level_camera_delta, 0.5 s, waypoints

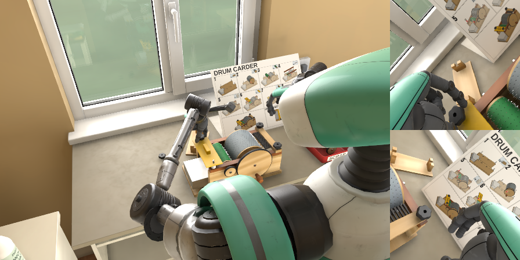R 284 641 949, 0 100 -1, -70 1 72, 36, tips 15 22 125, 24 72 125, 6 73 125, -10 40 66, -21 39 60. L -11 663 860, -2 100 -1, 6 -1 -100, 5, tips -2 -32 125, 30 -59 125, 7 -44 69, -10 -42 62, -21 -40 56. Base. Camera 1655, -3 59 80, 100 5 0

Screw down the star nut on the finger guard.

R500500500500500500501t500500500i500500500m501500500r500500500l500500500 L500500501500500500514t516509500i485489500m500500499r500500500l500500500 B500500500
